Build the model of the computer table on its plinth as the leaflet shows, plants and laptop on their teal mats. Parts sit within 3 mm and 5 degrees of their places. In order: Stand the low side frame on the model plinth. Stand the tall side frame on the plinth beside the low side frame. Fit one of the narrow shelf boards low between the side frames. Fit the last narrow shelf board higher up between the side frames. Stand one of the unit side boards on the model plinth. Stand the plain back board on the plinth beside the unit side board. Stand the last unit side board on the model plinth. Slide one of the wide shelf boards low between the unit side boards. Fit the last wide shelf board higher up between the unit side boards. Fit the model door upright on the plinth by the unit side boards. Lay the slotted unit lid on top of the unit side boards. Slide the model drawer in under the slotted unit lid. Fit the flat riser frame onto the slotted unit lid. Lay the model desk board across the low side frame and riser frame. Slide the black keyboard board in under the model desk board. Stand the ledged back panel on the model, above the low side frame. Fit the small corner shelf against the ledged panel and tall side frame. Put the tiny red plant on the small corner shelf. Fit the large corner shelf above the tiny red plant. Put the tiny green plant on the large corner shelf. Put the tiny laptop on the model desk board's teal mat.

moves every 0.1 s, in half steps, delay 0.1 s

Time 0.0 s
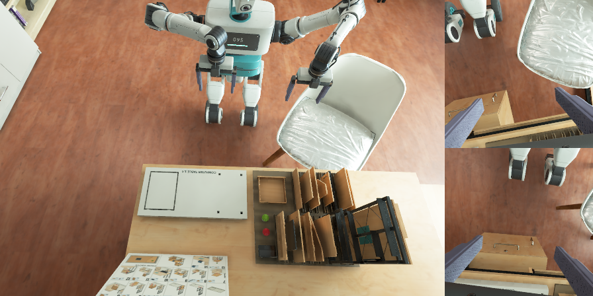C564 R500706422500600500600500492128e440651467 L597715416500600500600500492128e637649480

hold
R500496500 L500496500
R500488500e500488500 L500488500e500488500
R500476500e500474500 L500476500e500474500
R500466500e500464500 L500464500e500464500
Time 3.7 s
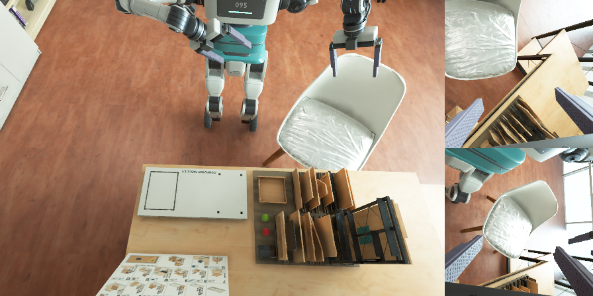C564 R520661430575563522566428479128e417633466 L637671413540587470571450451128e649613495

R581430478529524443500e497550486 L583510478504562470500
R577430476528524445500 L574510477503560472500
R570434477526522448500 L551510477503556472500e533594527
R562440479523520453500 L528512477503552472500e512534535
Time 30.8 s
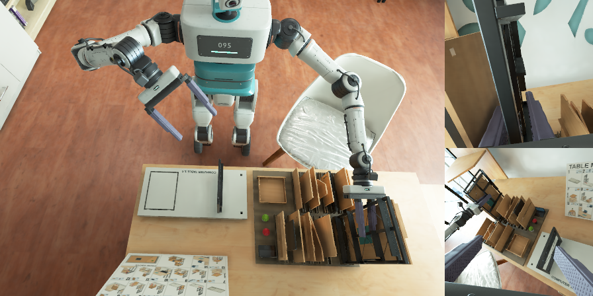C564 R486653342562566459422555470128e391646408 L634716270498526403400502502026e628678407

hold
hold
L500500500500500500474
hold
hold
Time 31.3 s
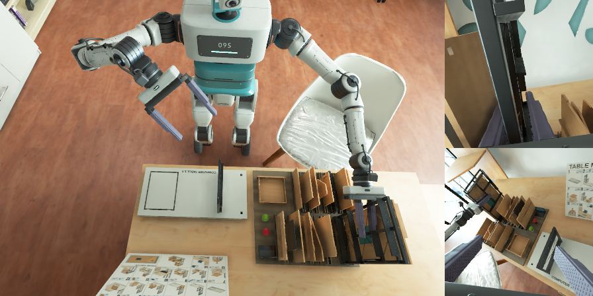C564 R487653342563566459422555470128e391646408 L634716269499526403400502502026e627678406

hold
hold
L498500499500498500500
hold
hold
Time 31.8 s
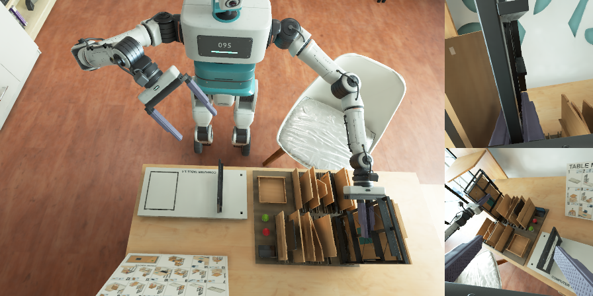C564 R487653342563566459422555470128e391646408 L634716269498526403400501502010e627678406

L500486500
L500470500
L498442499
L496418502497498501500
L488414504494500499500
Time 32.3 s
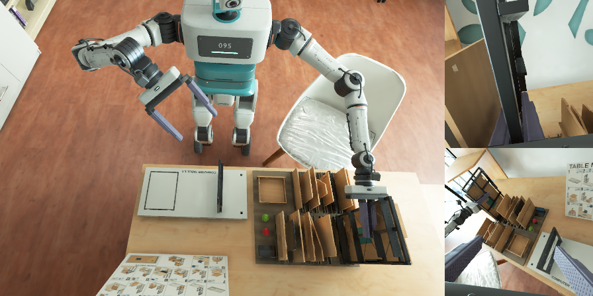C564 R487653342562566459422555470128e391646408 L634711269498527404400502502010e629673406

L475412506489504496500
L457406509481504489500
L442400515476504486500
L434396517473506484500
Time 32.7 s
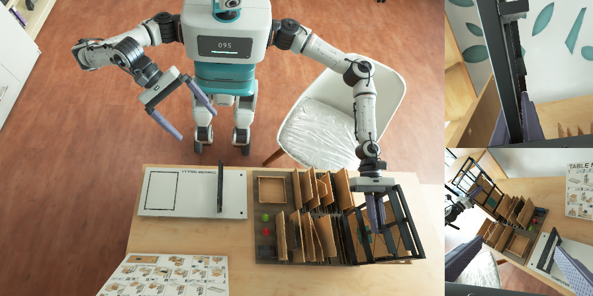C564 R487653342563566459422555470128e391646408 L628691270498519402400506503010e634664410

L431398517472508485500
L427406517472506488500
L425414516474504489500
L413436513474500496500
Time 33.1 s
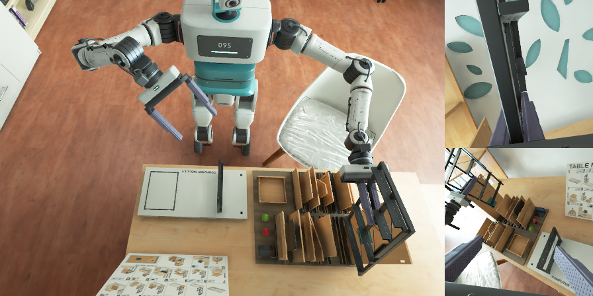C564 R487653342563566459422555470128e391646408 L613670274496498400402519504010e636666414

L404460508475498503500
L399480505477496507500
L405492504481494512500
L424498503487494511500
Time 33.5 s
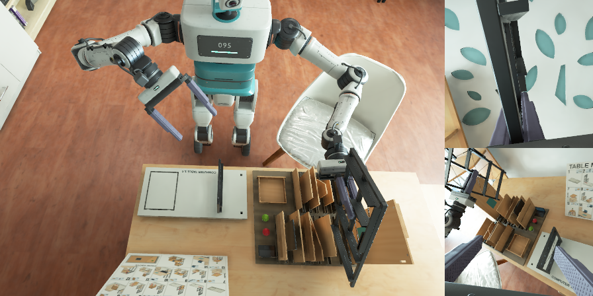C564 R487653342562566459422555470128e391646408 L593660276498480402402518499010e630673408

L450498503491498507500
L476498502495500504500
hold
hold
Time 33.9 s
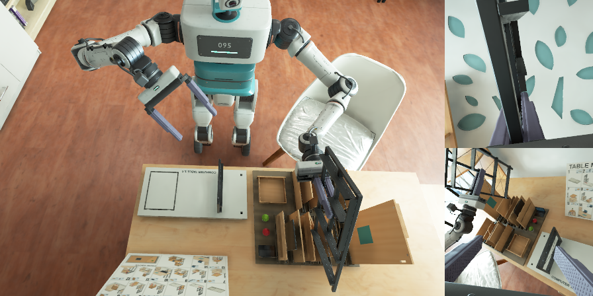C564 R487653342562566459422555470128e391646408 L580659277502473404401512495010e624679402

B499500500
B492500502
B479500504
B464500507
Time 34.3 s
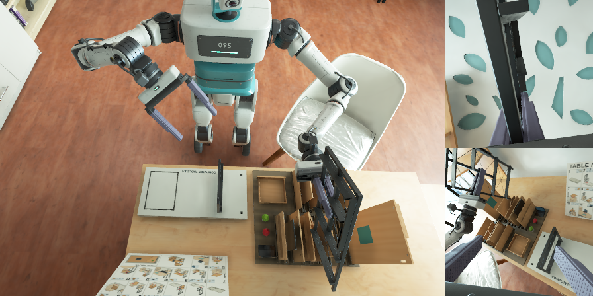C564 R487653342563566459422555470128e392646409 L581660277502473404401512495010e624679404

B452500510
B445499512
B443499512
B446499511
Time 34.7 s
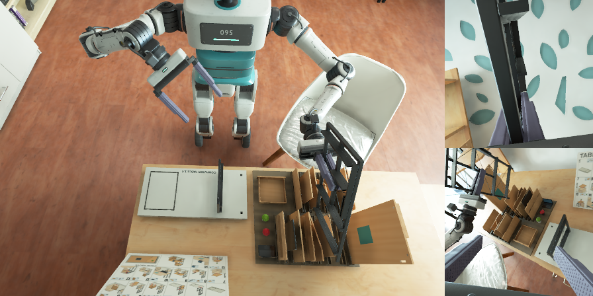C564 R491653362564566461423555467128e394646425 L587659300505473404401512492010e627679427

B452500510
B462500508
B475500505
B490500502
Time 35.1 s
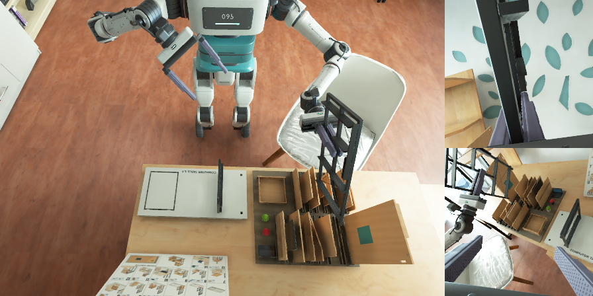C564 R495653382565566462424555465128e396646443 L593659323508473404401512489010e629679452

hold
hold
hold
hold
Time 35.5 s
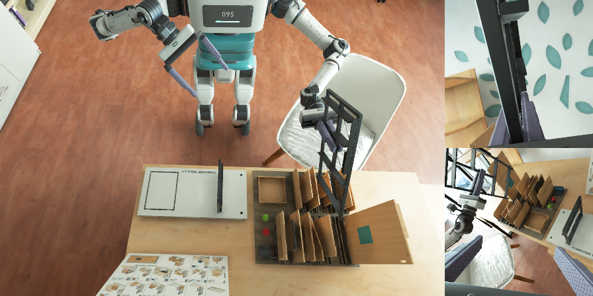C564 R496653385565566463424555465128e397646445 L594660327508473404401512488010e629679455

hold
hold
L482508499502502501500
L460520497503504502500
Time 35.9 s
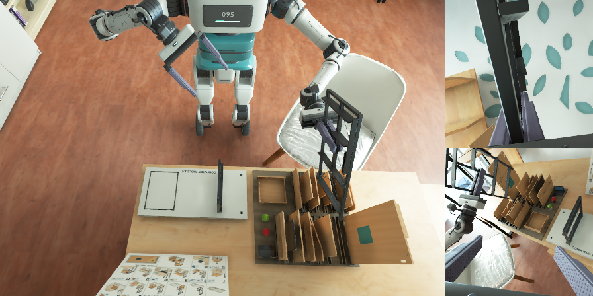C564 R496653386565566463424555465128e397646445 L594659327508473404401512488010e629679455

L430536493508504502500
L408548490511506504500
L396556487515508506500
L393562488518508506500
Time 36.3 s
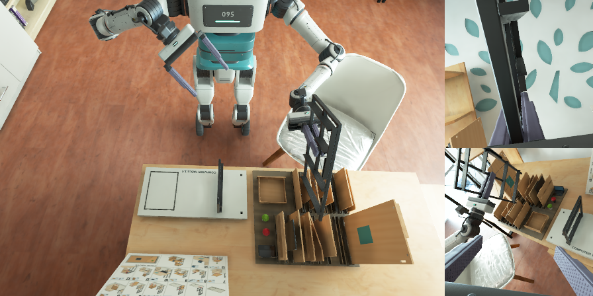C564 R496653386565566463424555465128e397646445 L580667325505479402401510492010e623682450

L393568488522508506500
L398576488526506506500
L399580489529504506500
L401580490529504506500
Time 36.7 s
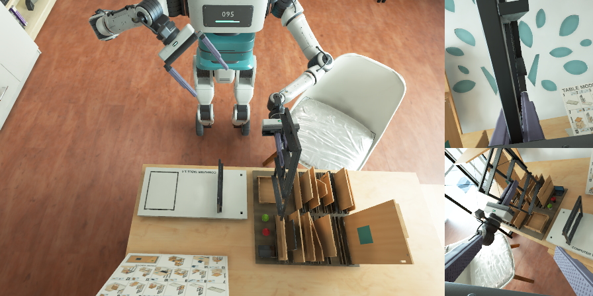C564 R496653386565566463424555465128e397646445 L556683322501496400400506499010e610686442

L407578491529504506500e432498466
L416572492527504505500
L436554494521504503500
L457536498514502504500
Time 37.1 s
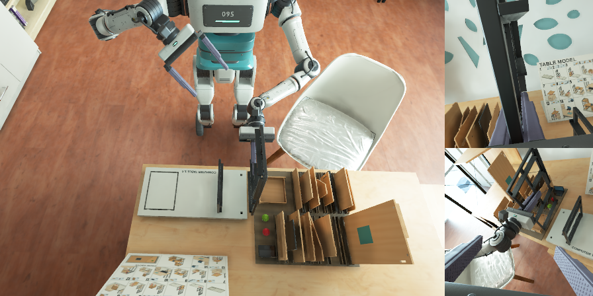C564 R496653386565566463424555465128e397646445 L538699320499517401400502502010e595686434

L479516499
hold
hold
L500498500500500500500
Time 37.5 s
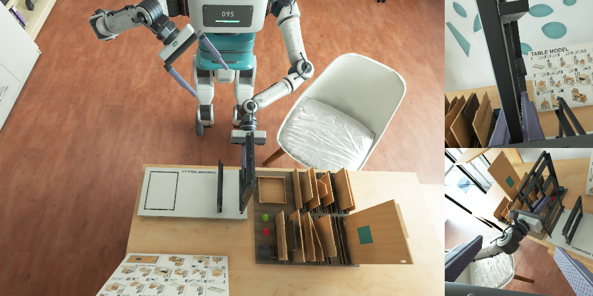C564 R496653386565566463424555465128e397646445 L530706320497525403400500503010e589687433

hold
hold
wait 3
L500502500
L500506500
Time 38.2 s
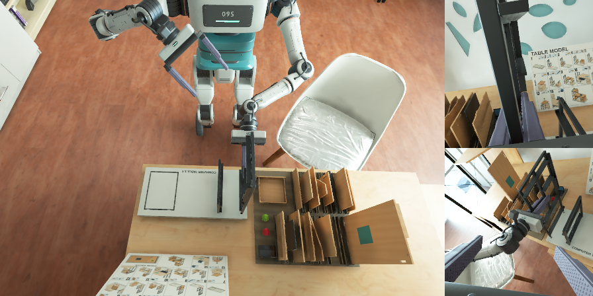C564 R496653386565566463424555465128e397646445 L530706320497526403400500503010e589687433

L500508500
L499508502
L499510502
L500510500
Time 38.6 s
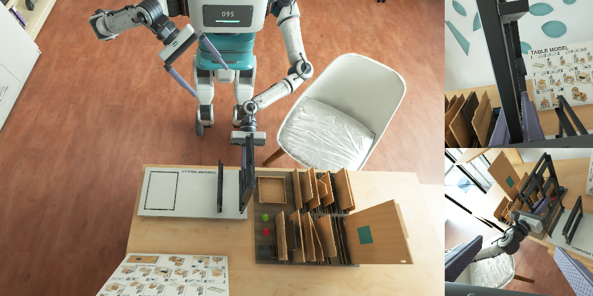C564 R496653386565566463424555465128e397646445 L530708320497526403400500503010e589687433

L500510500
L500508500
L500508500
L500508500
